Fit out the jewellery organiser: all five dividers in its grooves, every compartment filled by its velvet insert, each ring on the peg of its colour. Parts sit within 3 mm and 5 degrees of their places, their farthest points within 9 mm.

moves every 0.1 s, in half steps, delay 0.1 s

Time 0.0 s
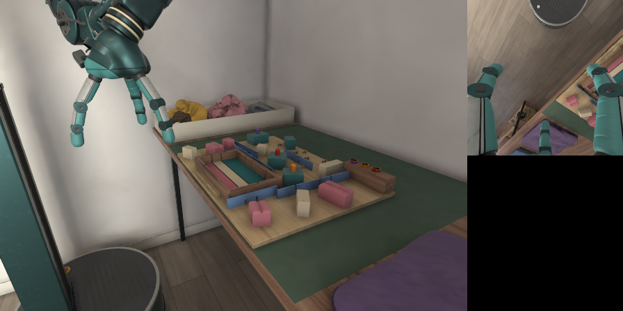C523 R454536362500600500582500557148t500416653i573542653m427542653e418488413

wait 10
Rt500506500i495497500m505497500
Rt500512500i490494500m510494500
Ri490494500m510494500
Rt500509500i491495500m509495500
Rt500506500i491495500m509495500
Rt500505500i491495500m509495500
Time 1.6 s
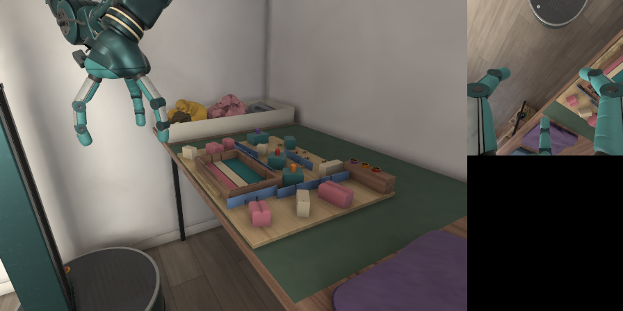C523 R454536362500600500582500557124t500429653i561535653m439535653e418488413

Rt500505500i491495500m509495500
Rt500507500i491495500m509495500
Rt500508500i490495500m510495500
Rt500508500i490494500m510494500
Rt500508500i490494500m510494500
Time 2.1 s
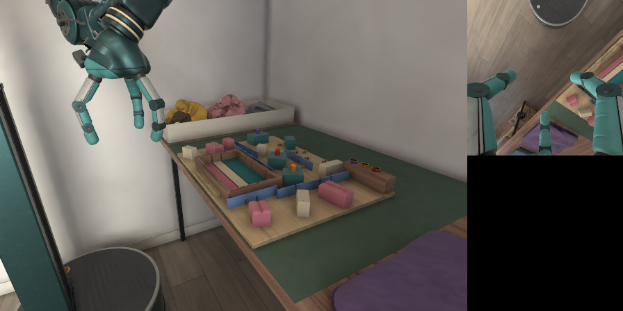C523 R454536362500600500582500557096t500439653i547527653m453527653e418488413

Rt500508500i490494500m510494500
Rt500508500i490494500m510494500
Rt500508500i489494500m511494500
Rt500511500i489494500m511494500
Rt500512500i489494500m511494500
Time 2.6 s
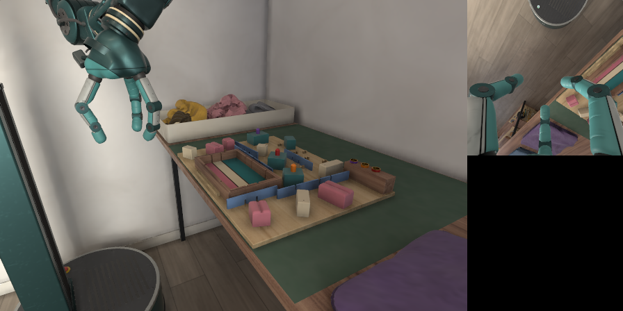C523 R454536362500600500582500557066t500451653i532519653m468519653e418488413

Rt500512500i489493500m511493500
Rt500513499i489493499m511493499
Rt500513499i494497499m506497499
Rt500513500i495497500m505497500
Rt500512500i497498500m503498500
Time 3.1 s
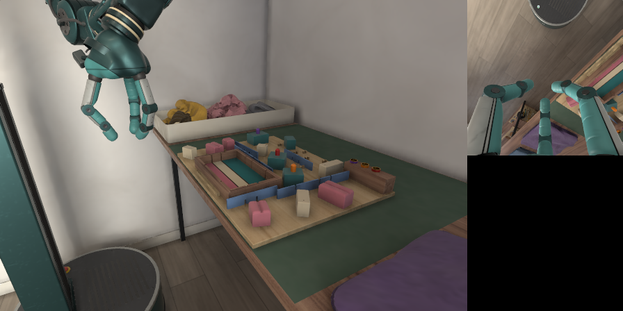C523 R454536362500600500582500557031t500471652i519511652m481511652e418488413

Rt500501500
Rt500506497i489493495m511493495
Rt500503500i499499500m501499500
Rt500505499i495497498m505497498
Rt500510496i489494494m511494494
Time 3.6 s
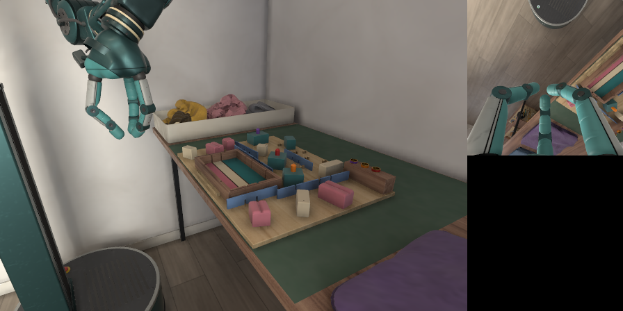C523 R454536362500600500582500557014t500481651i512507651m488507651e418488413

Rt500500501i503502501m497502501
Rt500499502
hold
hold
B500500499
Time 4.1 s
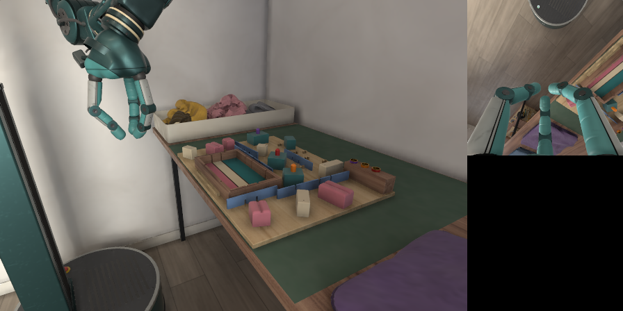C523 R454536362500600500582500557017t500482653i514508652m486508652e418488413

B500500493
B500500482
B500500469
R498500498 B500500458
B500500448
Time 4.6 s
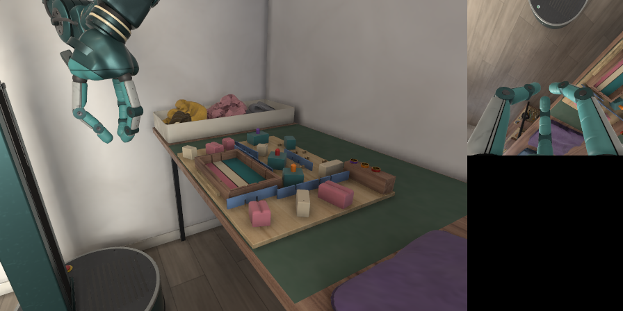C523 R449536357500600500586500552019t500482653i515509652m485509652e416488411

R498500498 B500500439
B500500432
B500500427
R499500498 B500500423
B500500421
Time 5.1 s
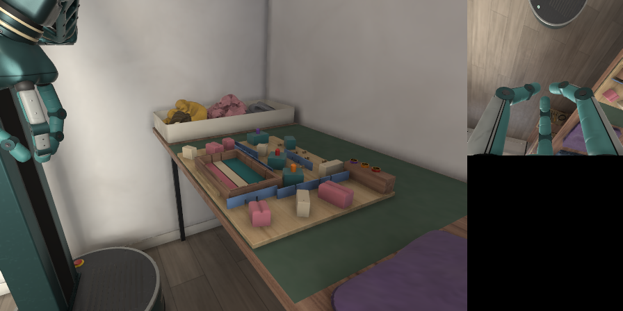C523 R426536336500600500596500530019t500482653i515509652m485509652e408488397

B500500421
B500500423
B500500426
B500500433
B500500440
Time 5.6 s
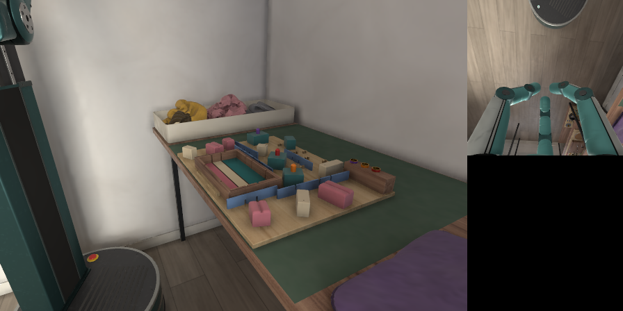C523 R394536320500600500600500501019t500482653i515509652m485509652e394488384

R501500502 B500500449
B500500459
B500500471
R503498503 B500500483
B501500493
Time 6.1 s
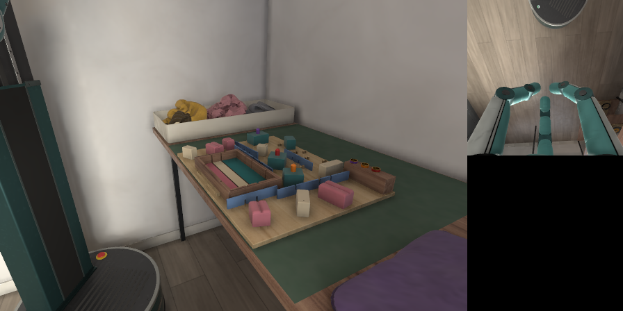C523 R375536315500600500599500486019t500482653i515509652m485509652e383488378

B507500496
R503500500 B516500493
B527500488
B536499482
R507502498 B545499477
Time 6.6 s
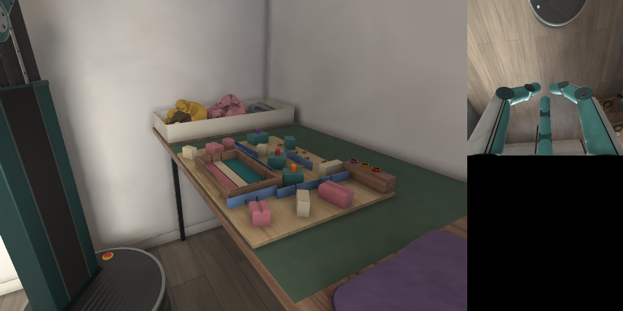C523 R379535314500600500598500483019t500482653i515509652m485509652e388488376

B553499474
B559499473
B563498469
B567498467
B569498466
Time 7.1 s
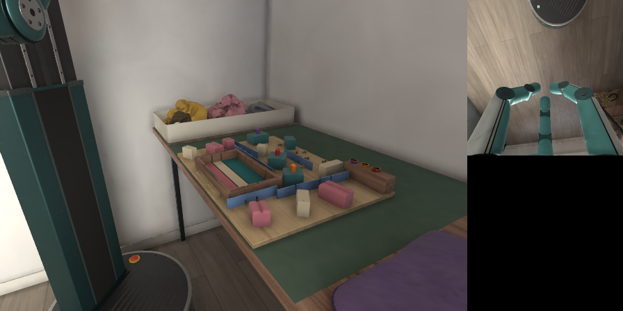C523 R395536306500600500596500472019t500482653i515509652m485509652e410488368

B569498467
B567498467
B565498469
B560498470
B555498473
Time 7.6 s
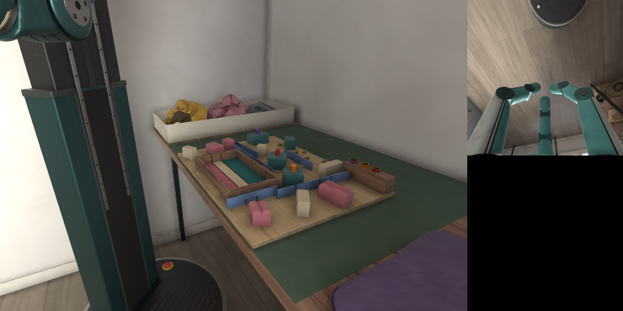C523 R415536294500600500592500461019t500482653i515509652m485509652e436488354

B547499478
B539499483
B530499486
B520499490
B510500496
